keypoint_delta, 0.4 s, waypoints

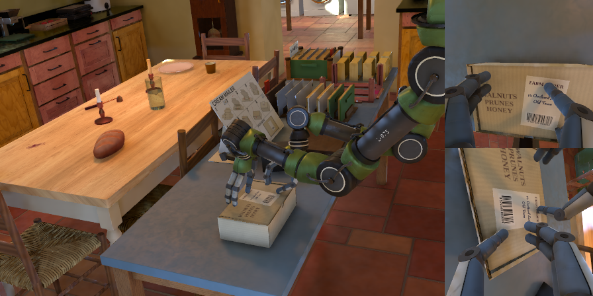R 82 806 1461, -64 77 -1, -70 -58 42, 26, tips 0 -26 147, 12 17 146, -12 17 147. L -29 809 1419, -21 98 -3, 50 14 86, 88, tips 0 51 146, 12 -54 147, -12 -54 147. Base. Camera 915, -4 41 91, 99 11 0

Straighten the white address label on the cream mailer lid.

R505512511497498503504503498t500505499i500500500m500500499 L500515498502501506497501498t500505499i500500500m500500500 B500500500
